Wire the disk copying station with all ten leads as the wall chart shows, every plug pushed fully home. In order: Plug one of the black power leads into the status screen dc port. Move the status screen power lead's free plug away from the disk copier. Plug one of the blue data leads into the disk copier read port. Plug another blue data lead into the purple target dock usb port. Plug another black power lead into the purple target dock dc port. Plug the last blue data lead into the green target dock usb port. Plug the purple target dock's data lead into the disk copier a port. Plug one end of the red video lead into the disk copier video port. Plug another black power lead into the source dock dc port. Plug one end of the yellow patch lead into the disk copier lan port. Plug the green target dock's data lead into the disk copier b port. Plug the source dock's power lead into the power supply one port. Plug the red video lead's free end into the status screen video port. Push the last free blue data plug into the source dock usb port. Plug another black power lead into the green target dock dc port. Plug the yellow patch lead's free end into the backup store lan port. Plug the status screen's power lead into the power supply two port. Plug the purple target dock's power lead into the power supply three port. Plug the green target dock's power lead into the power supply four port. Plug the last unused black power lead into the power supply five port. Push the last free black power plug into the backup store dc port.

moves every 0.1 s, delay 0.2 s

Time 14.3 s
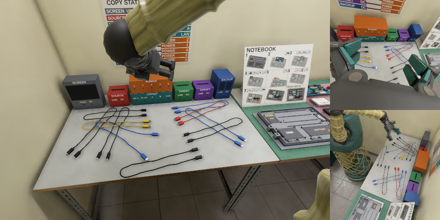C540 R489564377516564575598500479112e580464309 E482540

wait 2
R499502502499502500500e499504508
R497506505498504501460e496508516
R494513511495508501460e487508521
R492518516493512502460e477508523
R489524521491517503460e469511529
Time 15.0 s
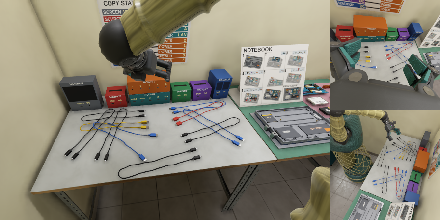C540 R487565378518566573597500477111e578466313 E482540

R487530526489521505480e465517535
R484538532487526508500e464525543
R481543536486529510500e466534548
R479546539486532513500e471541550
R477548541487533515500e478546549
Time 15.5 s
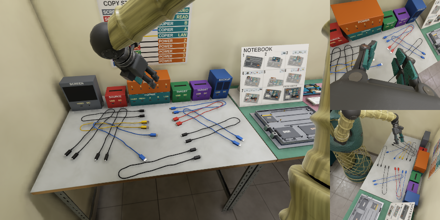C540 R481579390533579551583500445051e562474330 E482540

R478547541490532517500e485546545
R480545538492530517500e492545539
R483542533495527516500e496540531
R484541528497523514500e498536525
R488537523499517511500e499530520
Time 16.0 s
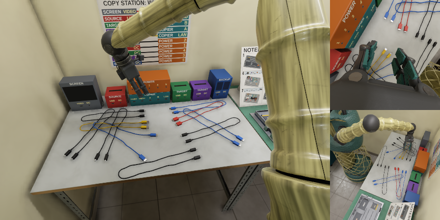C540 R469604411528595511538499407051e550498354 E482540

R491531517500513509500e501524515
R494522511501509506500e502516510
R497514506501505504500e501509506
R499507502
hold
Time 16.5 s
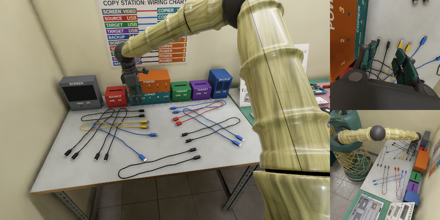C540 R463623422512599500507499400051e549513365 E482540

hold
hold
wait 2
R499500499
R498499499
hold
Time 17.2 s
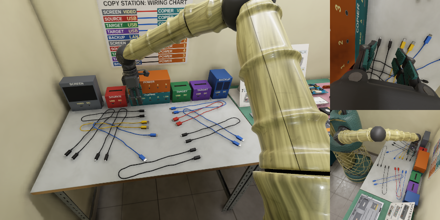C540 R463625423510599501506500400051e549514365 E482540

hold
hold
R499506502500500500474
R497513504
R493524508
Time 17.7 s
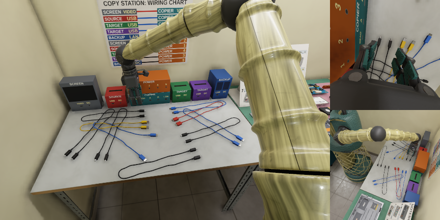C540 R463625423510599501506500400051e549514365 E482540

R491533511500499500500e486524511
R491537510e487527512
R493534509e488523510
R495527505e490517507
R498521502
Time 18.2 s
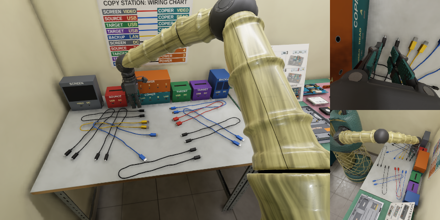C540 R459638427511599500507499400025e543523370 E482540

R499514500
R500508500
hold
hold
hold
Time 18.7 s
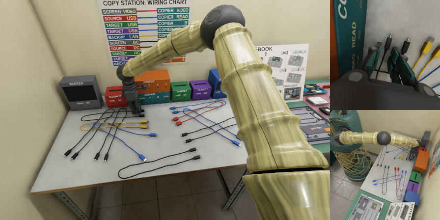C540 R458648429511599501507500400025e539529372 E482540

R500501500500500500483
hold
hold
hold
R500499500
